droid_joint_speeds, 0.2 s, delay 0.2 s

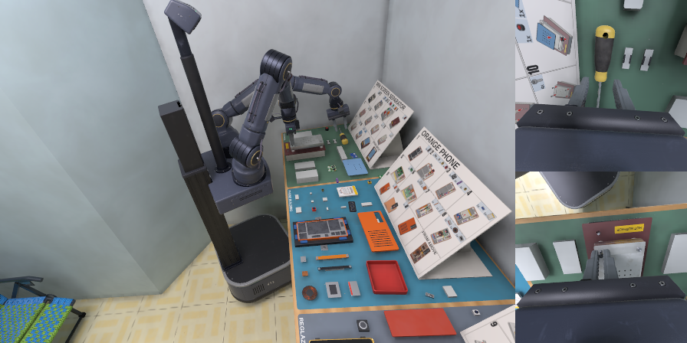R joints -23 32 12 118 -32 45 83, 348 -35 102, 1 2 -100, 41 91 2, 8. L joints -25 73 -15 44 -4 61 85, 659 -20 66, 14 -7 -99, -88 44 -16, 41. Torso joints 498. Base. Camera -142 -1081 766, 21 79 -57, 91 -37 -19

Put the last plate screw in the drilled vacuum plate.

[-0.01, 0.05, -0.03, 0.01, -0.03, -0.06, 0.02, 1.00, 0.00, 0.00, 0.00, 0.00, 0.00, 0.00, 0.00, 0.63, 0.000, 0.000, 0.000, 0.00]
